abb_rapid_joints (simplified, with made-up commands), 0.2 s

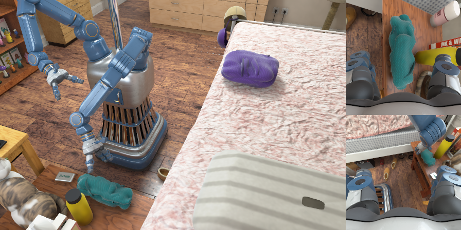R joints 18 29 7 129 71 41 -59, 413 -53 350, 21 85 -48, 96 -27 -5, 115, tips 0 -72 116, 15 70 117, -15 70 117. L joints 11 74 20 73 73 -63 79, 652 233 163, 41 55 -73, 87 1 50, 115, tips 0 72 116, 15 -71 117, -15 -71 117. Torso joints 30. Camera 1193 790 1084, -70 -26 -67, -34 94 0
T_ROB_R: MoveAbsJ [17.5,29.1,7.4,128.7,70.5,41.1,-59.5], v10, fine, tool0;
T_ROB_R: g_MoveTo 114.6;
T_ROB_R: Set_thumb [0.0,-71.6,115.8];
T_ROB_R: Set_index [15.3,70.4,117.4];
T_ROB_R: Set_middle [-15.3,70.4,117.4];
T_ROB_L: MoveAbsJ [10.9,74.1,19.6,72.9,72.6,-62.7,79.2], v10, fine, tool0;
T_ROB_L: g_MoveTo 114.6;
T_ROB_L: Set_thumb [0.0,71.9,115.6];
T_ROB_L: Set_index [15.2,-70.6,117.3];
T_ROB_L: Set_middle [-15.2,-70.6,117.3];
Set_torso [29.6];

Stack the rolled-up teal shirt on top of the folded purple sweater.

T_ROB_R: MoveAbsJ [17.2,27.8,7.5,128.8,69.8,41.4,-57.8], v80, fine, tool0;
T_ROB_L: MoveAbsJ [10.9,73.1,20.0,73.5,73.0,-63.2,78.7], v60, fine, tool0;
Set_torso [11.0];
